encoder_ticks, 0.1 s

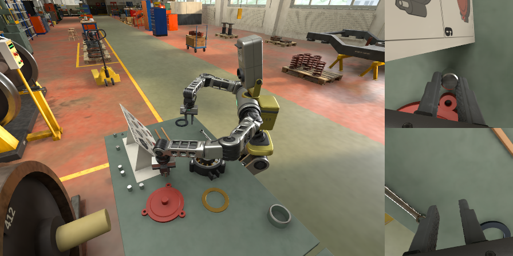R joints 101 2 -89 82 -79 93 -13, 409 69 124, 0 0 -100, 100 7 0, 28. L joints 113 68 -122 76 -70 78 -69, 469 453 54, 5 -16 -98, -95 -30 0, 21. Torso joints 355. Base. Camera 238 1043 774, 12 -81 -58, -99 -15 0
3197,2069,1031,2983,1146,3101,1895,28,3330,2820,659,2910,1254,2934,1258,21,355,0,0,2048

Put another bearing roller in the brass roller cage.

3197,2069,1031,2983,1145,3101,1896,28,3384,2824,686,2916,1249,3012,1277,18,355,0,0,2048
